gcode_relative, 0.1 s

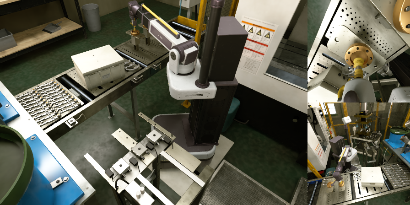R 393 -533 170, 0 0 -100, -99 -13 0, 40. Camera 302 1089 928, -3 -71 -71, -100 4 0

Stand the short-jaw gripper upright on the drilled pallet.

G91 G1 X0.1 Y-0.2 Z14.1
